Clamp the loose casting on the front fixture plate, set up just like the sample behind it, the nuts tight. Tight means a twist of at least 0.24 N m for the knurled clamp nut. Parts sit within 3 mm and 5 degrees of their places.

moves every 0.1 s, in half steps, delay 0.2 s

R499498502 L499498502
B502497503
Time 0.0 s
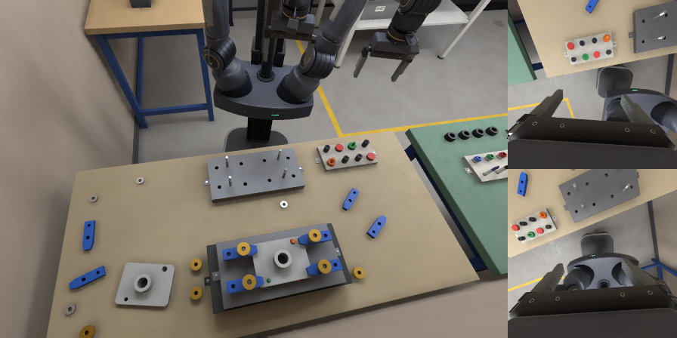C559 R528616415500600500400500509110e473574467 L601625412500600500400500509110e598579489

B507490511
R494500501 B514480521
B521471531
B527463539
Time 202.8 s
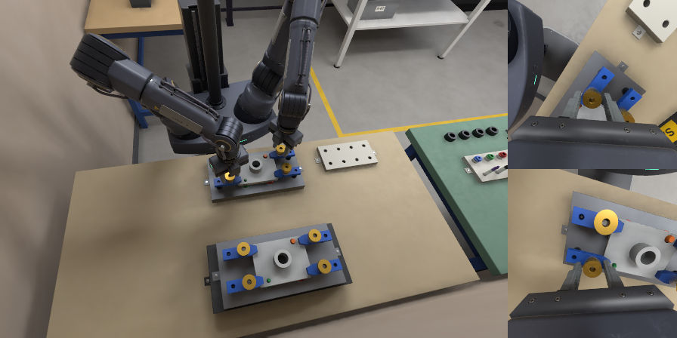C559 R488681349500600500581500559041e421587368 L532681378500600500575500434041e539575440

R500498503500470500500 L499498502500470500500
hold
L500500503498498499500
hold
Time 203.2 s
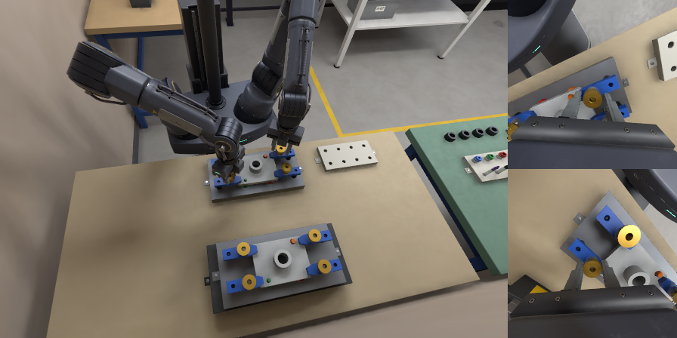C559 R488681349500600500550500587033e419589365 L532681378500600500595501470036e537575440

hold
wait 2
R499500502500544500500 L500500503500546500500
R499500502500590500500 L500500503500592500500
R499500502500608500500 L500500503500608500500
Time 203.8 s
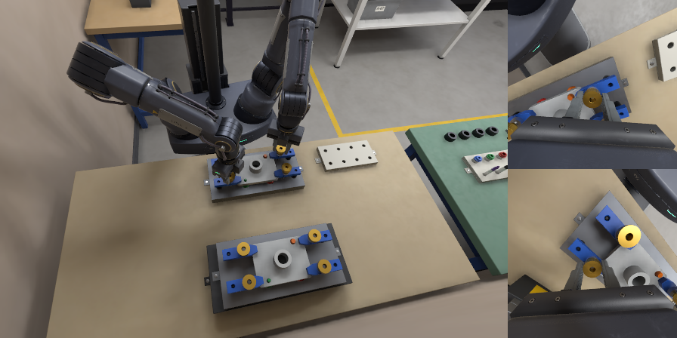C559 R488681349500600500550500587033e419589365 L532681378500600500596500470033e537575440

R499500502500608500500 L500500503501608498500
R499500502499608502500 L500500503500606500500
R499500502499610502500 L500500503500610500500
R499500502500608500500 L500500503500608500500
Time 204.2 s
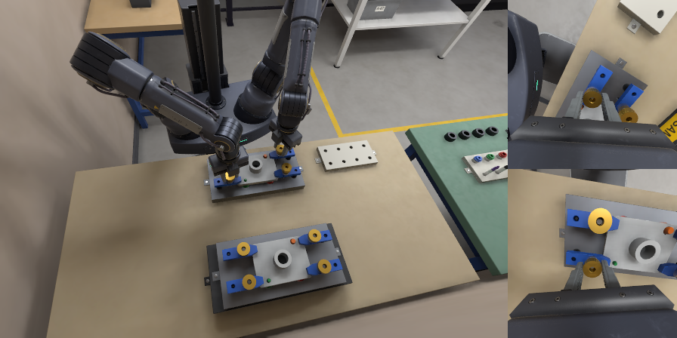C559 R488681349501600500595499531033e421586369 L532681378500600500551500414033e540575440

R499500502500608500500 L502500501500608500500
R499500502499606502500 L500500500500608500500
R499500502499606502500 L500500500500606500500
R499500502500610500500 L500500500500608500500
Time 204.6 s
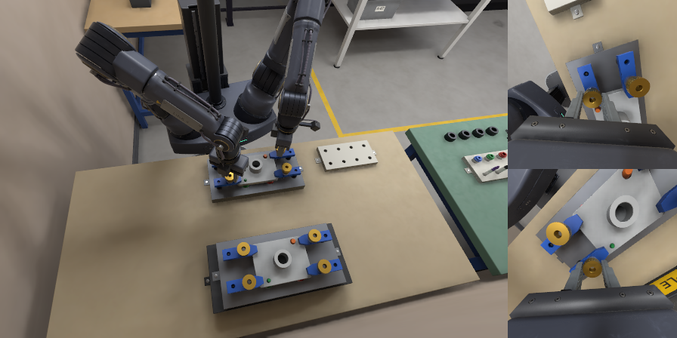C559 R488681349501600500587499451033e424584373 L532681378500600500471500404033e542576440

R499500502500608500500 L500500500500608500500
R497500503500606500500 L500500500500608500500
R497500503500610500500 L500500500500610500500
R497500503500608500500 L500500500500608500500
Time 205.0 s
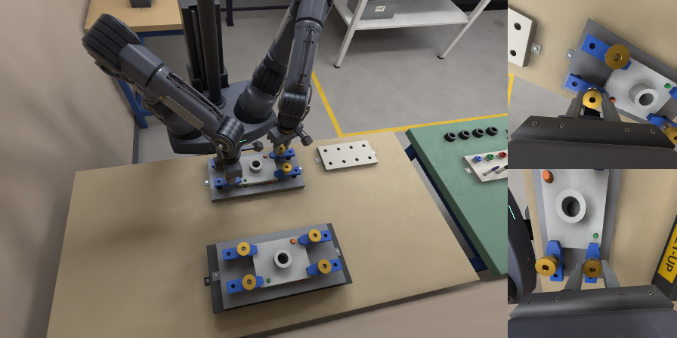C559 R488681349500600499525499403033e427582377 L532681378500600500411500455033e544576440

R497500503500608500500 L500500500499608502500
R497500503500608500500 L498500499499608502500
R497500503500608500500 L497500500499608502500
R497500503500608500500 L497500500499610502500
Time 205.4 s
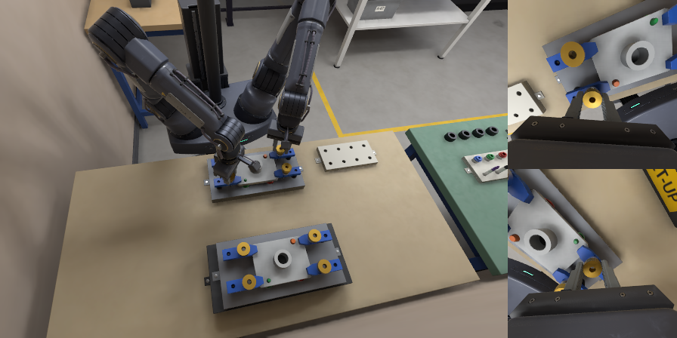C559 R488681349500600500446500416033e430580380 L533681378500600500406500535033e546577440

R497500503500608500500 L497500500500608500500
R499500504500606500500 L497500500500606500500
R499500504500606500500 L497500500499606502500e500500500
R499500504500608500500 L497500500499608502500
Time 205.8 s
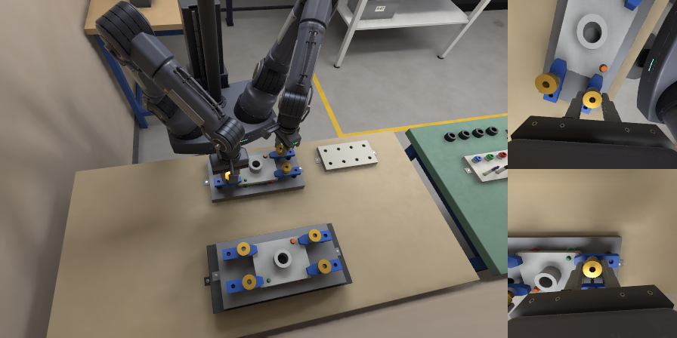C559 R488681349500600500401500483033e433579384 L533681378500600500462500592033e548577440

R499500504500610500500e524494525 L497500500500610500500
R499500504500610500500 L499500502500610500500
R500500503500606500500 L499500502500606500500
R500500503500608500500 L499500502500608500500
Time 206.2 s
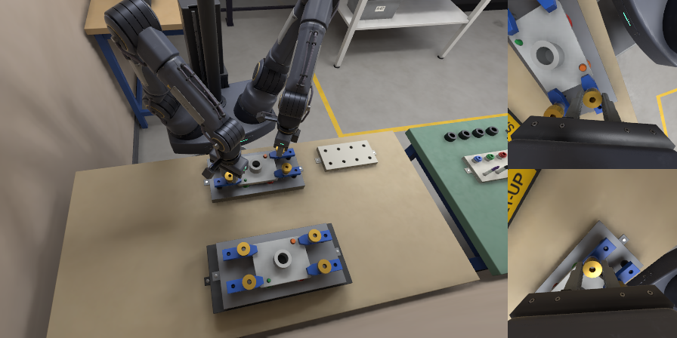C559 R488681349500600500420500560033e437578388 L533681378500600500541500591033e549578440

R500500503500602500510 L499500502500602500510
R500500503500568500508 L497500503500570500508
R500500503500522500500 L497500503500524500500
R499500502500464500500 L497500503500464500500
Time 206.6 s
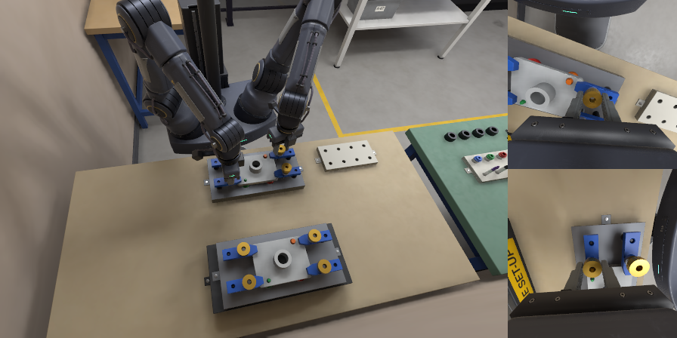C559 R488681349500600500487500599033e442577393 L533681378500600500594500535033e550578440

R497498500500416500500 L499500502500414500500
R497498500500394500500 L499498502500394500500
R499498502500392500500 L499498502500392500500
R499498502500392500500 L499498502500392500500
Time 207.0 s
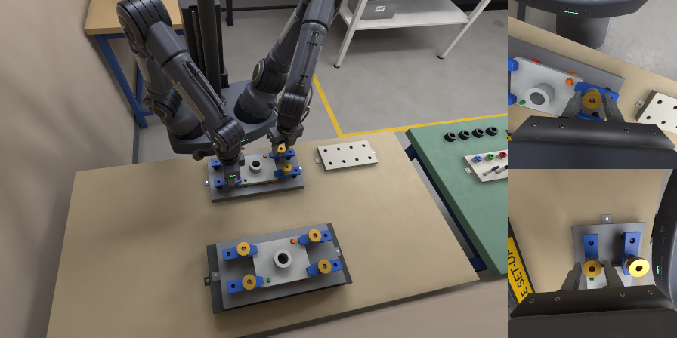C559 R488681349500600500467500595041e441577392 L533682378500600500585500553041e550578440

R499498502500392500500 L499498502500392500500
R499500502500392500500 L499498502498392499500
R499500502500392500500 L499500502498392499500
R499500502500392500500 L499500502500392500500
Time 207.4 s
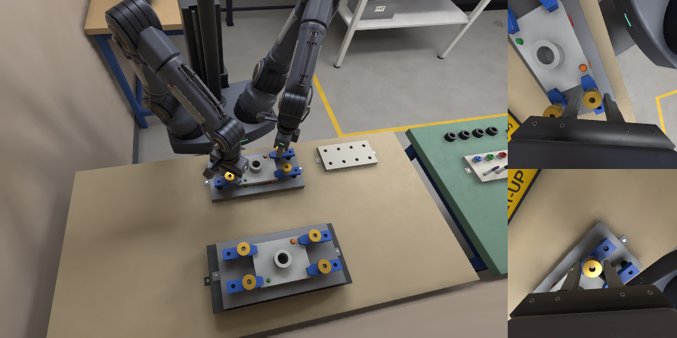C559 R488681349500600500409500541041e437578387 L533681378499600500520500598041e549578440

R499498502500392500500 L499500502502392501500
R499498502500390500500 L499498502500390500500
R499498502500392500500 L499498502500390500500
R499500502502392501500 L499500502500392500500
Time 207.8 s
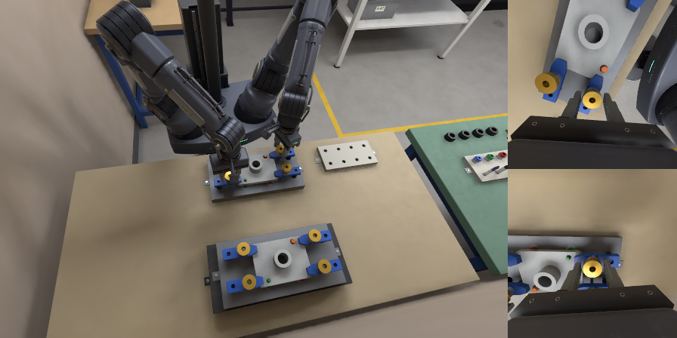C559 R488681349499600500404499471041e433579383 L533681378500600500451500587041e548577440

R499500502502390501500 L499500502500392500500
R499500502500390500500 L499498502500390500500
R499498502500394500500 L499498502500392500500e484496497
R499498502500394500500 L499498502500394500500
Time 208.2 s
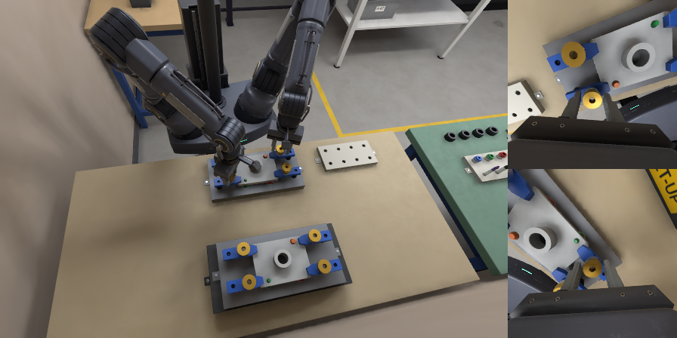C559 R488681349499600500467500406041e430581379 L533682378500600500401500513041e546577440

R499500502501392498500 L499498502500392500500
R499500502500392500500 L499500502500392500500
R499498502500390500500 L499500502500390500500
R499498502500394500500 L499498502500394500500
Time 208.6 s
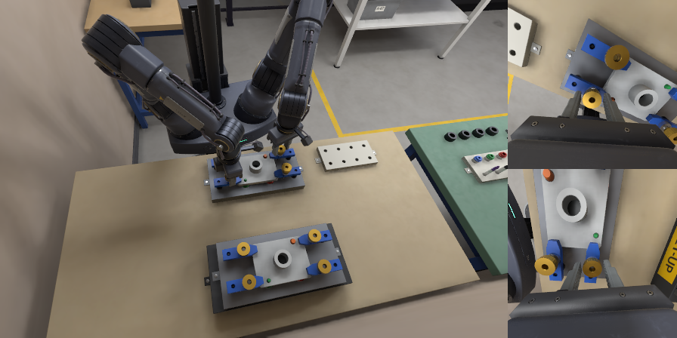C559 R488681349500600500545500411041e427582376 L532681378500600500422500437041e543576440

R500500503500392500500 L499498502500390500500
R500500503500390500500 L500500503500390500500
R499500502500392500500 L500500503500394500500
R499498502501394498500 L499498502500394500500
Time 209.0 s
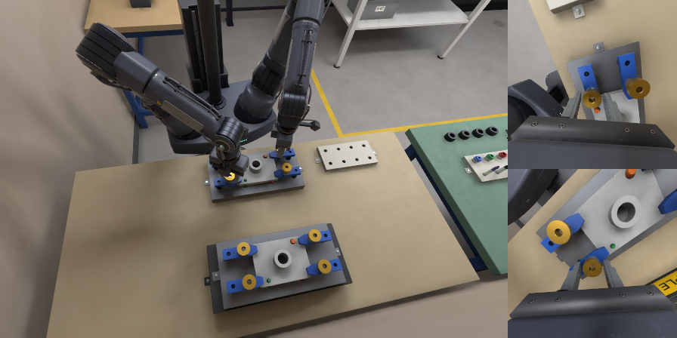C559 R488681349500600500596500472041e424585372 L532681378500600500494500400041e541576440

R499498502501394498500 L499498502498392499500
R499500502500392500500 L499500502498392499500
R500500503500398500481 L499500502500398500481
R500498503500432500500 L499498502500432500500
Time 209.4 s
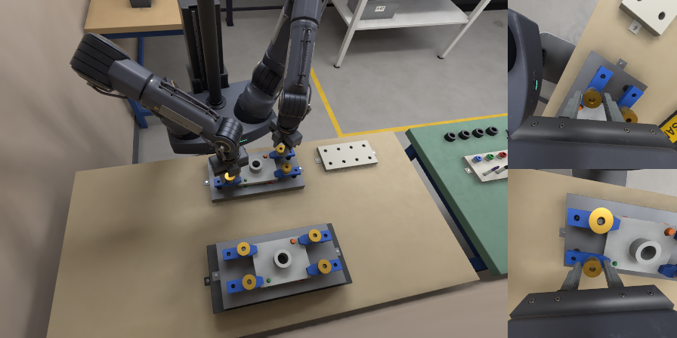C559 R488681349500600500591500542041e421588368 L533681378500600500561500420041e539575440

R499498502500472500500 L499498502500472500500
R499500502498492499500 L500498503500492500500
hold
R499500502500500500500
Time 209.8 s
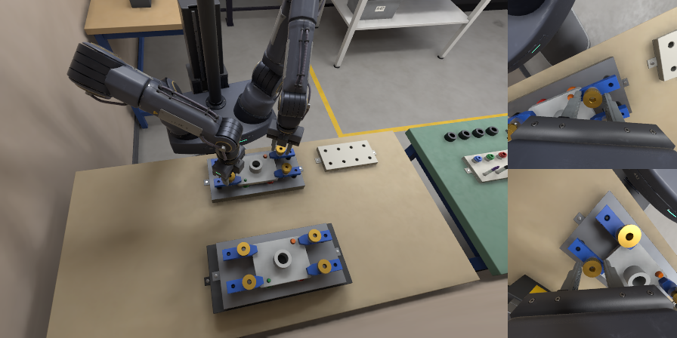C559 R488681349500600500549500587035e419590365 L532681378500600500596500470038e537575440

hold
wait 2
R499500502500546500500 L500500503500546500500
R499500502500592500500 L500500503500592500500
R499500502500606500500 L500500503500606500500
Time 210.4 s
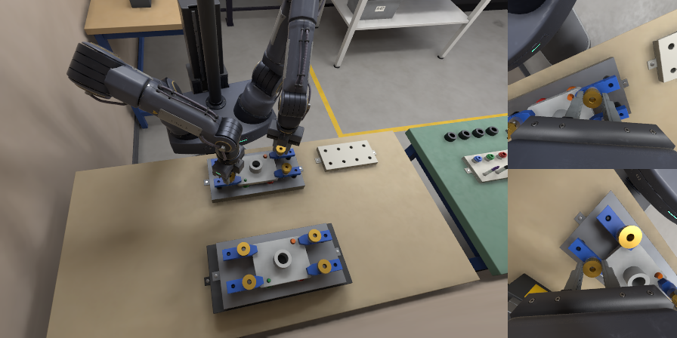C559 R488681349500600500549500587033e419590365 L532681378500600500596500472033e537575440

R499500502500608500500 L500500503500608500500
R499500502500610500500 L500500503500610500500
R499500502500610500500 L500500503500610500500
R499500502500610500500 L500500503500610500500
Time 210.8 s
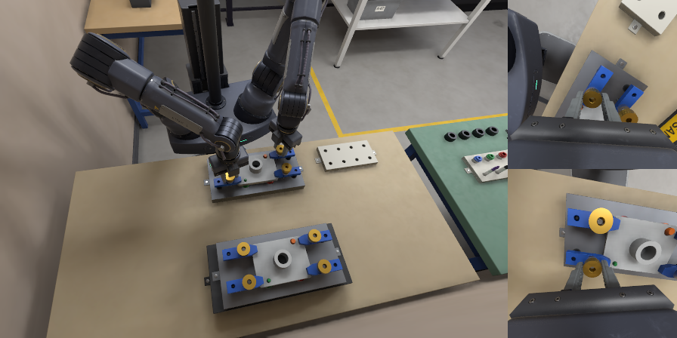C559 R488681349500600500591500542033e421587369 L532681378500600500560500420033e540575440

R499500502500608500500 L502500501500608500500
R499500502500606500500 L500500500500606500500
R499500502500606500500 L500500500500606500500
R499500502500606500500 L500500500500608500500
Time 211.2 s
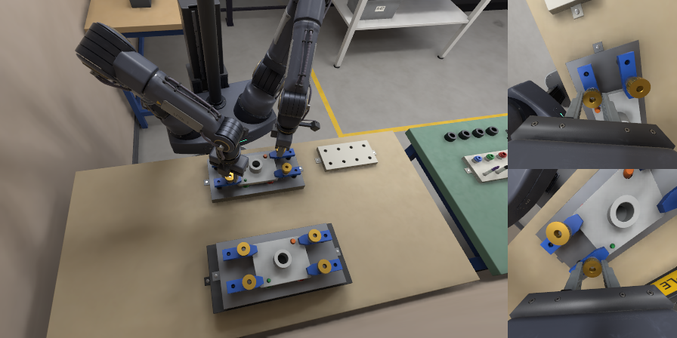C559 R488681349500600500587500451033e424584373 L532681378500600500472500404033e543576440

R499500502500608500500 L500500500500608500500
R499500502500608500500 L500500500498608499500
R497500503500608500500 L500500500498608499500
R497500503500608500500 L500500500500608500500
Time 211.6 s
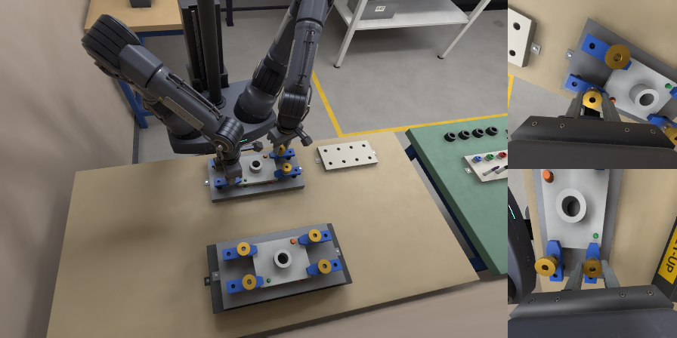C559 R488681349500600500525500403033e427582376 L532682378500600500411500455033e545576440

R497500503502610501500 L500500500500610500500
R497500503502608501500 L498500499500608500500
R497500503500608500500 L497500500499608502500e500500500
R497500503500608500500 L497500500499608502500
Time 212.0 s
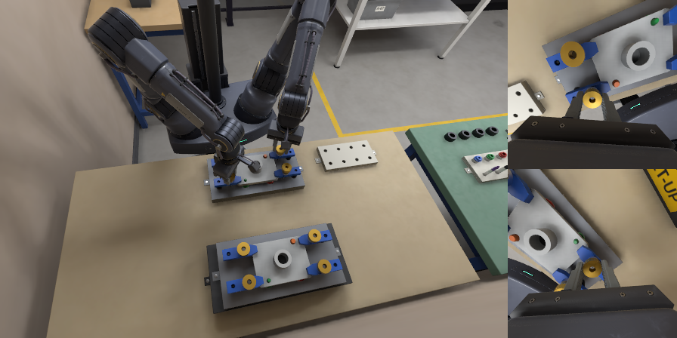C559 R488682349500600500446500416033e430580380 L533682378500600500406500534033e547577440

R497500503500608500500 L497500500500608500500
R497500503502608501500 L497500500500608500500
R499500504502606501500 L497500500500608500500
R499500504500606500500 L497500500499608502500
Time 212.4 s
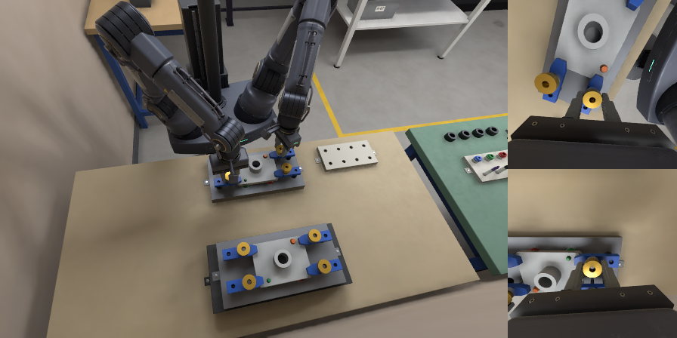C559 R488682349500600500402500482033e433579384 L533682378500600500461500592033e547577440

R499500504500608500500 L497500500499608502500
R499500504500610500500e525496526 L499500502500610500500
R500500503500608500500 L499500502500610500500
R500500503500608500500 L499500502500608500500
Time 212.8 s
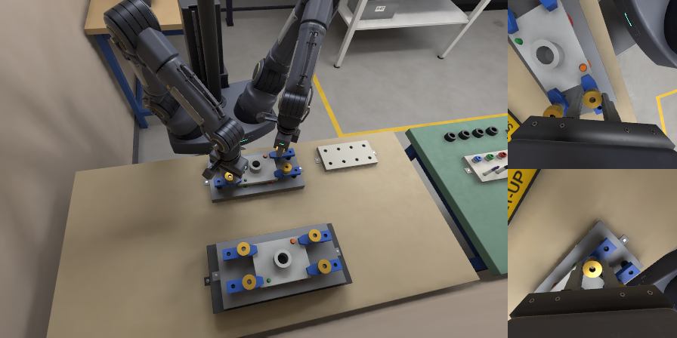C559 R488682349500600501414500550033e437578388 L533682378500600500530500595033e549578440

R500500503500602500510 L499500502500602500510
R500500503500568500508 L499500502500568500508
R500500503500522500500 L499500502500522500500
R500500503500466500500 L497498503500466500500
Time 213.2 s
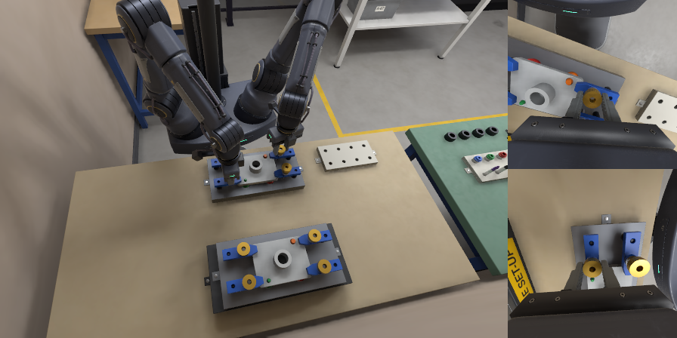C559 R488682349501600500487500599033e442577393 L533682378500600500594500534033e551579440

R499498502500420500500 L497498503500422500500
R497498500500402500500 L499498502500402500500
R497500500500398500500 L500500500500398500500
R499498502500398500500 L499498502500400500500
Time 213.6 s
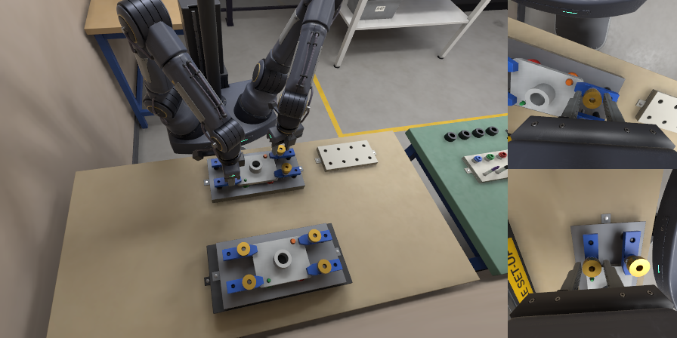C559 R488682349501600501469500595041e441577392 L532682378500600500586500551041e550578440

R499498502500398500500 L499498502500398500500
R499498502500398500500 L499500502498396499500
R499500502500400500500 L497500500500400500500
R499500502500400500500 L499498502500400500500
